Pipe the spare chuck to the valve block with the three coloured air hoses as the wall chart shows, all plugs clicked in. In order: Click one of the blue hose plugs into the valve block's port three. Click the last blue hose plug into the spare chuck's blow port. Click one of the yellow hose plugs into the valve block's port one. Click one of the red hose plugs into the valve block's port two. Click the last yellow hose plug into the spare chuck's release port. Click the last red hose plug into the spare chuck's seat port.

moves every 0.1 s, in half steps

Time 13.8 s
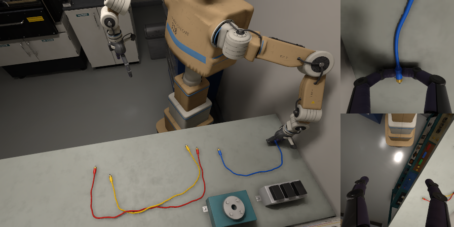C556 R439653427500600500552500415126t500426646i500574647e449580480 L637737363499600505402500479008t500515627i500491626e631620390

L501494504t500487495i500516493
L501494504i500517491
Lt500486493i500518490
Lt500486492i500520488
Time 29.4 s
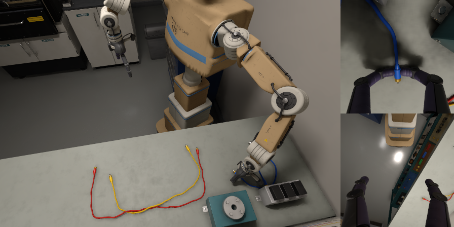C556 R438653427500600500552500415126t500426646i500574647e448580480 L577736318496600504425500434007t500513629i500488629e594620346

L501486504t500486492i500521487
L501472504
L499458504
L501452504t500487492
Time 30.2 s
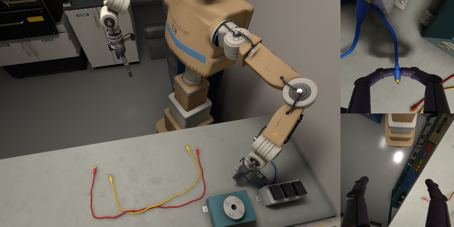C556 R438653427500600500552500415126t500426646i500574647e448580480 L577725318496600504425500434007t500512629i500488629e600616350

hold
hold
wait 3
L494488510500486500500
L487480515500470500500
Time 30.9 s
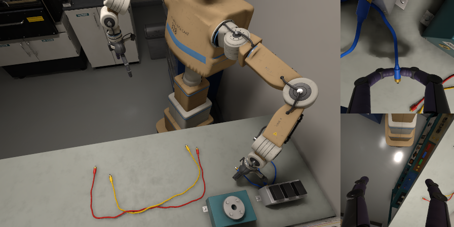C556 R438653427500600500552500415126t500426646i500574647e448580480 L577724318496600504428500431007t500512629i500488629e601616350

L484472510500444500500
L482470502500422500500
L478470501500408500500
L474470504500404498500e500506502
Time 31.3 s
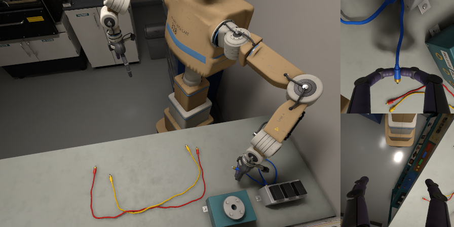C556 R438653427500600500552500415126t500426646i500574647e448580480 L573719319495600502468500405007t500512629i500488629e603615352

L470474503500402500500e498508499
L467478499500400500500e490508494
L468486495502400500500
L467494491502402500500
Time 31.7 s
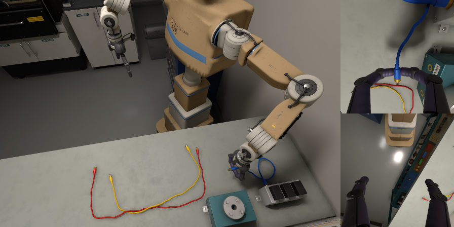C556 R438653427500600500552500415126t500426646i500574647e448580480 L566716318496600498536500407007t500512629i500488629e603616351

L468500485500400500500
L468504479500402500500
L470510478500404500500
L473514480500402500500
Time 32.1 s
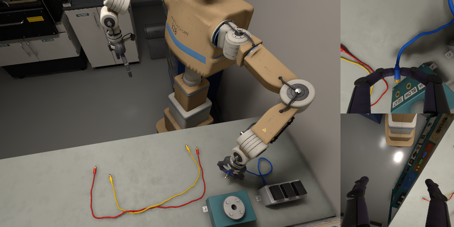C556 R438653427500600500552500415126t500426646i500574647e448580480 L560717314498600497587500451007t500512629i500488629e595617347

L478518483500406500500
L481518482500416500500
L483522481500434500500
L485524479500456500500
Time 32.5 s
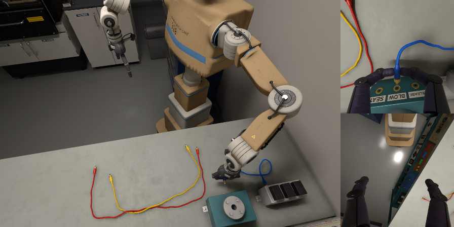C556 R438653427500600500552500415126t500426646i500574647e448580480 L556722309500600497600500507007t500512629i500488629e587619343

L487524480498476500500
L491516488
L495508495
hold
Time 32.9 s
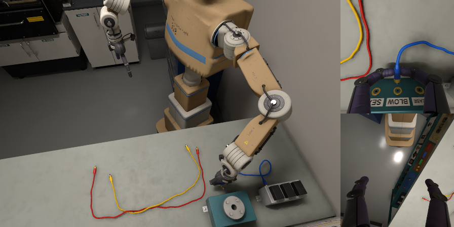C556 R438653427500600500552500415126t500426646i500574647e448580480 L553726306500600496598500518007t500512629i500488629e581622342

hold
hold
hold
hold
L501494504
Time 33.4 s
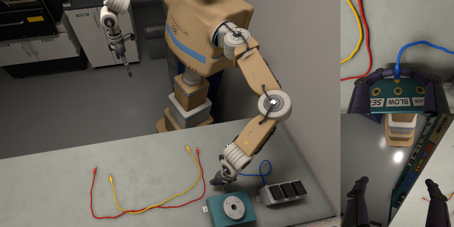C556 R438653427500600500552500415126t500426646i500574647e448580480 L553726306500600496598500518007t500512629i500488629e581622342

hold
hold
hold
hold
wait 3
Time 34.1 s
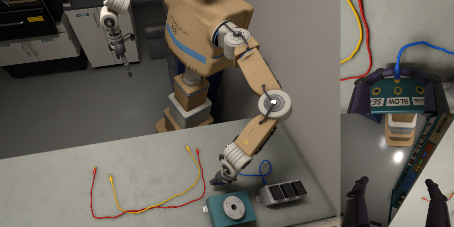C556 R438653427500600500552500415126t500426646i500574647e448580480 L553726306500600496598500517007t500512629i500488629e581622342

hold
L503496495504496501500
L504496489508494500500
L505496485511494502500
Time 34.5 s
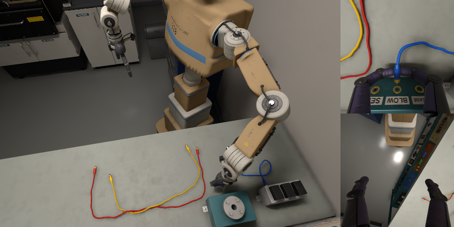C556 R438653427500600500552500415126t500426646i500574647e448580480 L554726304500600499598500520007t500512629i500488629e579622341

L503496487511494502500
L503496493
hold
hold
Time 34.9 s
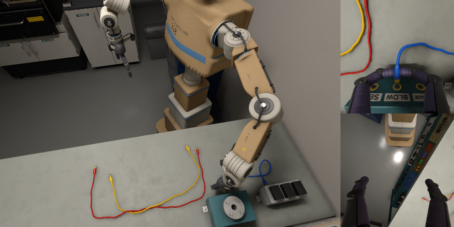C556 R438653427500600500552500415126t500426646i500574647e448580480 L554726302499600504598500522007t500512629i500488629e575624341

hold
hold
hold
hold
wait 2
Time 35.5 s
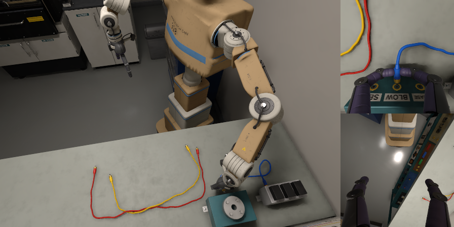C556 R438653427500600500552500415126t500426646i500574647e448580480 L554726302499600504598500522007t500512629i500488629e575624341

hold
hold
hold
hold
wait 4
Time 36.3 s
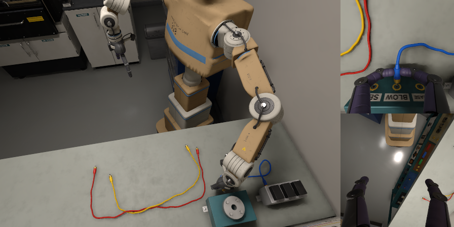C556 R438653427500600500552500415126t500426646i500574647e448580480 L554726302499600504598500522007t500512629i500488629e575624341

hold
hold
hold
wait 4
L500496502
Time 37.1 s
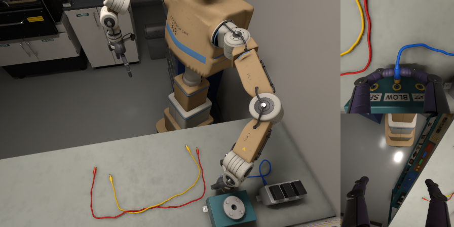C556 R438653427500600500552500415126t500426646i500574647e448580480 L554726302499600504598500522007t500512629i500488629e575624341

L501498498
L503498495
L503496495
L501494496
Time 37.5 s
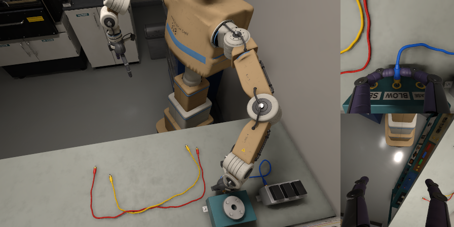C556 R438653427500600500552500415126t500426646i500574647e448580480 L554727301499600504598500522007t500512629i500488629e573624340

L501494496
L503496495
L503496493
L504496491
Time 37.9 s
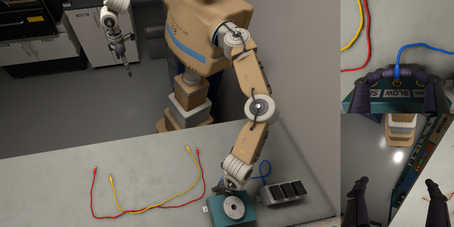C556 R438653427500600500552500415126t500426646i500574647e448580480 L555727299499600504598500522007t500512629i500488629e571625340

L504494489
L503494487
L505496485498498500500
L503496487
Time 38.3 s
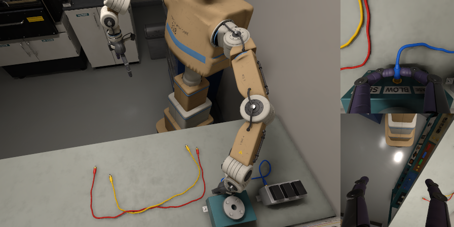C556 R438653427500600500552500415126t500426646i500574647e449580480 L555727298499600504598500522007t500512629i500488629e568626340

hold
hold
hold
L503496497
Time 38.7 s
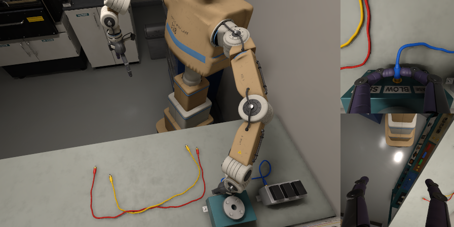C556 R438653427500600500552500415126t500426646i500574647e449580480 L555726297499600504597500522007t500512629i500489629e568627340

L502496501
L503496505
L501496506
hold
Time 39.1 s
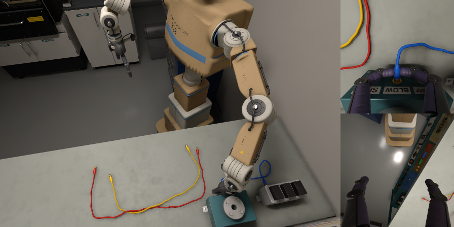C556 R438653427500600501552500415126t500426646i500574647e449580480 L555727298499600504597500522007t500512629i500488629e570626340

L501494506
hold
hold
hold
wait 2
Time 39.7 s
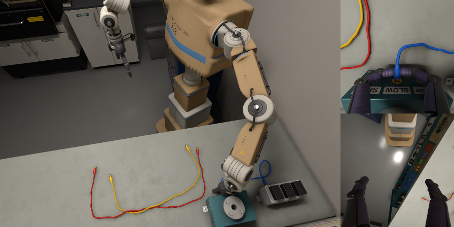C556 R438653427500600500552500415126t500426646i500574647e448580480 L555727298499600504597500523007t500512629i500488629e571625340

L502494508
Le493496497
hold
hold
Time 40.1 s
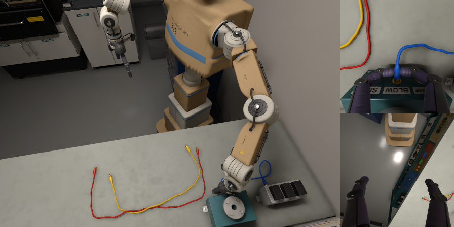C556 R438653427500600500552500415126t500426646i500574647e448580480 L555726298499600504597500523007t500512629i500488630e571624340

hold
Lt500493496i500512494
Lt500501500i500501500
Lt500502500i500498500
Lt500504500i500497500
Li500497499
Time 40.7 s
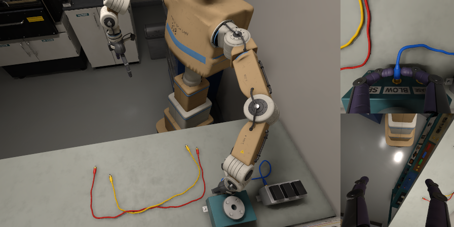C556 R438653427500600500552500415126t500426646i500574647e448580480 L555726298499600504597500523013t500515630i500486630e571624340

hold
hold
Li500499500
L499490513i500499501
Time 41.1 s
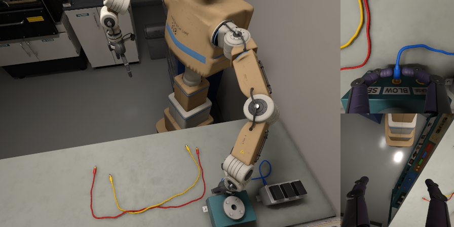C556 R438653427500600500552500415126t500426646i500574647e448580480 L555726298499600504597500523017t500517630i500484630e571624340

L496478528500502500500
L491458539500522500500
L484440545498554500500
L474440549498582500500
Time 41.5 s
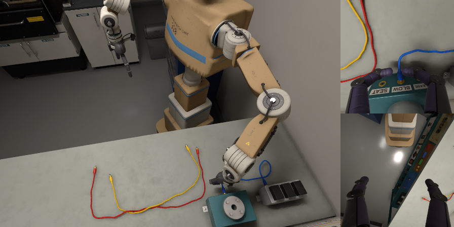C556 R438653427500600500552500415126t500426646i500574647e448580480 L552718305500600502600500499017t500517630i500483630e579619341

L464458558498598500500
L457480561498604500500
L455492564498604500500
L454496566499606502500
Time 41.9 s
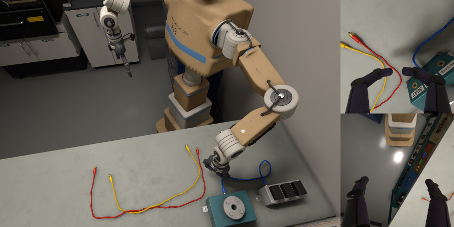C556 R438653427500600500552500415126t500426646i500574647e448580480 L544714317501600500573499432017t500517630i500483630e583617342

L454496566499608502500
L455496564500604502500e480494492
L455496564500604502500e474492494
L453496564501606504500e472492492
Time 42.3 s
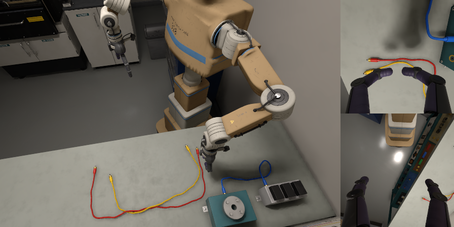C556 R438653427500600500552500415126t500426646i500574647e448580480 L534714330499600499508500400017t500517630i500483630e580616341

L454500566501606504500
L454504566503606503500
L456508566503606503500
L460512558503596503500
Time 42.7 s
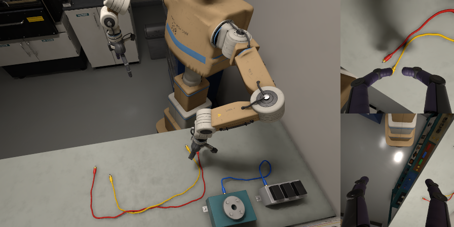C556 R438653427500600500552500415126t500426646i500574647e448580480 L525716342497600502438500421017t500517630i500483630e572616339

L467514551502584501500
L471516544502568501500
L479514536500546502500
L487508524500524502500
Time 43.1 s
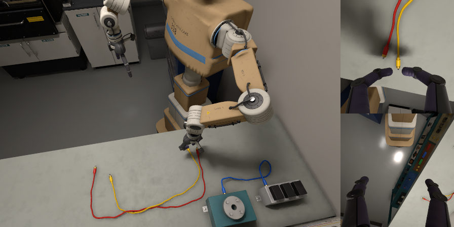C556 R438653427500600500552500415126t500426646i500574647e448580480 L519720350498600504411500454017t500517630i500483630e564618339

hold
hold
hold
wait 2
L500498500
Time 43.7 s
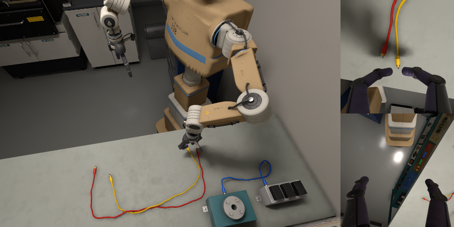C556 R438653427500600500552500415126t500426646i500574647e448580480 L519720351498600505411500455017t500517630i500483630e563618339

hold
hold
hold
L499510504t500504500i500496500
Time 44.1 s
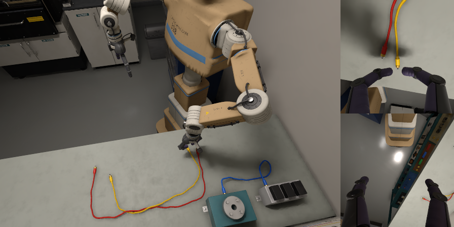C556 R438653427500600500552500415126t500426646i500574647e448580480 L518720350498600505411500455017t500517630i500483630e563618339

L497526505
L496542507e474520502
L496550507e468522503
L497548505
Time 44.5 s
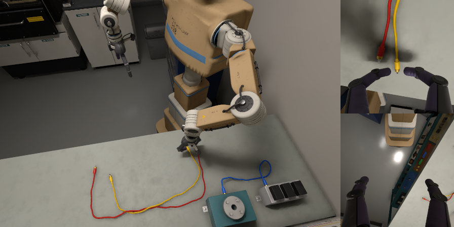C556 R438653427500600500552500415126t500426646i500574647e448580480 L517728351498600505411500455025t500521630i500479631e558621339

L499540504
L499526504
L500516502
L500506502
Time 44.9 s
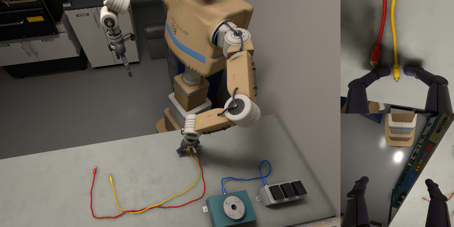C556 R438653427500600500552500415126t500426646i500574647e448580480 L517735351498600505411500455025t500521630i500479631e556625340

hold
hold
Lt500494500i500505500
L501498504
Lt500495500i500505500
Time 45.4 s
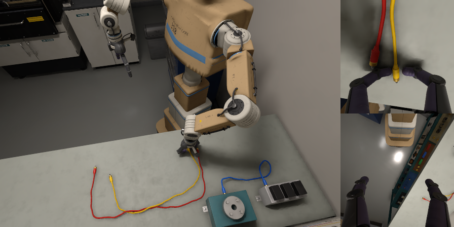C556 R438653427500600500552500415126t500426646i500574647e448580480 L517736351498600505411500455017t500517630i500483630e556625340

Lt500497500i500505500
L500498502i500505500
Lt500498500i500505500
Lt500499499i500504498
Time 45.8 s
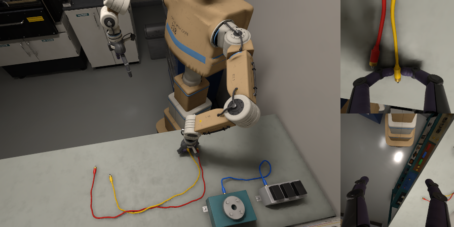C556 R438653427500600500552500415126t500426646i500574647e448580480 L517736351498600505411500455011t500514630i500487630e556625340

Lt500494496i500512493
L502496501t500488492i500519487
L503486503t500487492i500520487
L501472504t500486492i500520487
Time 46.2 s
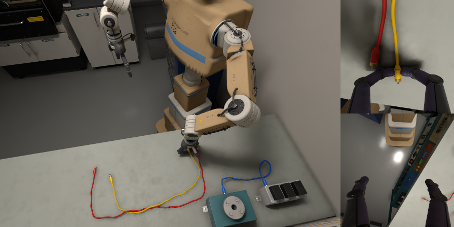C556 R438653427500600500552500415126t500426646i500574647e448580480 L517735351498600505411500455007t500513629i500489629e556625340

L501460504
L500452502
L500456502
L500464502
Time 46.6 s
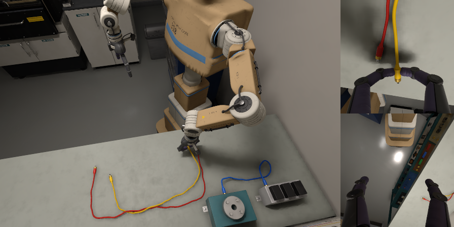C556 R438653427500600500552500415126t500426646i500574647e448580480 L517727351497600505411500455007t500513629i500489629e559621339

L501480504
hold
L500496502
hold
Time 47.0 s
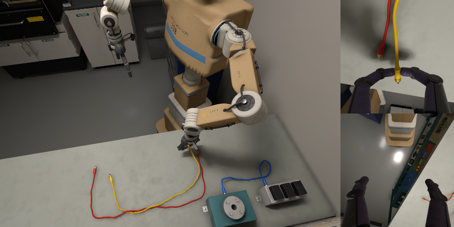C556 R438653427500600500552500415126t500426646i500574647e448580480 L517725351498600505411500455007t500513629i500489629e560620339

hold
hold
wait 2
L513482505500494500500
L530466507500482500500
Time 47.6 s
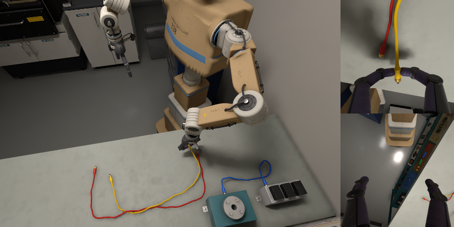C556 R438653427500600500552500415126t500426646i500574647e448580480 L519723351498600505412500453007t500513629i500489629e561620339

L560456509500462500500
L583454512500446500500
L600464514500436498500
L606474515500430498500
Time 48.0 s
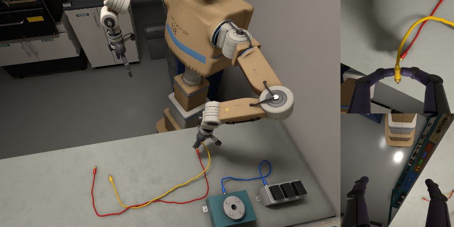C556 R439653427500600500552500415126t500426646i500574647e448580480 L536715353496600503436500423007t500513629i500489629e580617341

L610486514500428498500
L610492514500428500500
L610496514502430500500e614508574
L610498516501430498500e610510584
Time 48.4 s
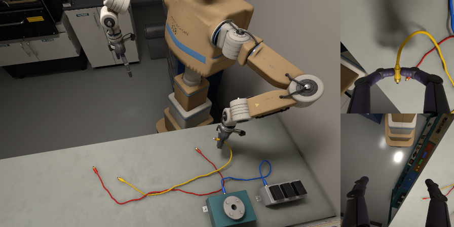C556 R438653427500600500552500415126t500426646i500574647e448580480 L558714355495600501482500402007t500513629i500489629e605617353

L608498516500430498500
L608498514500430498500
L611498511500428500500
L609498508500430500500e561494605
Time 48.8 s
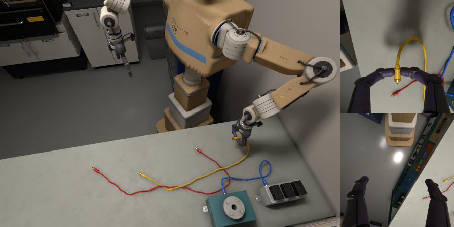C556 R438653427500600500552500415126t500426646i500574647e448580480 L580715357495600499532501405007t500513629i500489629e624617374

L611498499500428498500
L606498486500430498500
L601498468500430498500
L595498451500428498500e507502521
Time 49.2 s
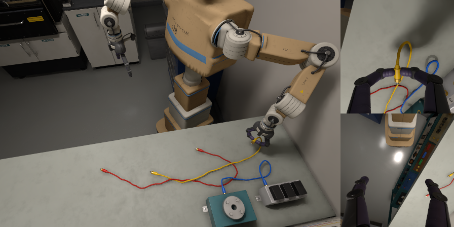C556 R438653427500600500552500415126t500426646i500574647e448580480 L602715353497600497574501432007t500513629i500489629e631615390

L581500434500430498500e495516489
L572502422500430498500
L565502415498430499500t500486491i500520489
L558504413498432499500
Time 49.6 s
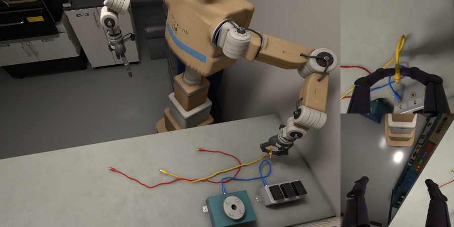C556 R438653427500600500552500415126t500426646i500574647e448580480 L616716336498600496597501476007t500512629i500489629e630618386

L554510416500434498500
L548520423500442498500
L539530440500456498500
L531536456498470499500
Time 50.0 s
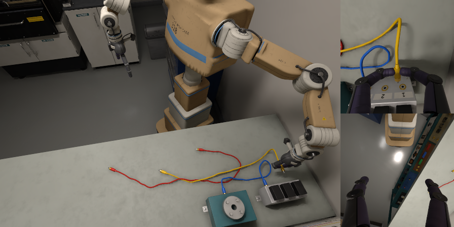C556 R438653427500600500552500415126t500426646i500574647e448580480 L626721321499600497599501514006t500512629i500489630e622622372

L519532477497486497500
L510524491497494497500
L504512501
hold
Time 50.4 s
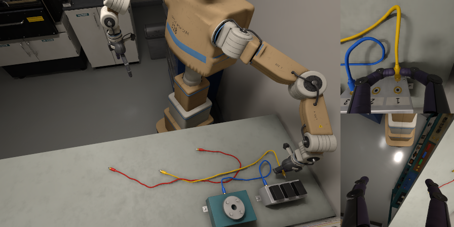C556 R438653427500600500552500415126t500426646i500574647e448580480 L628726319501600496598500518006t500512629i500489630e618626367

hold
hold
hold
Li500521487
L499496504
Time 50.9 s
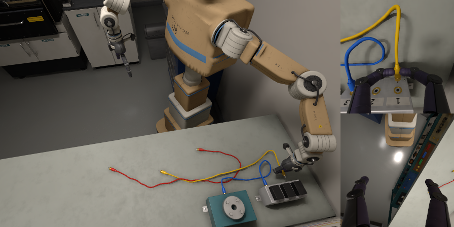C556 R438653427500600500552500415126t500426646i500574647e448580480 L628726319501600496598500518006t500512629i500489630e618626367

hold
hold
hold
L499496504
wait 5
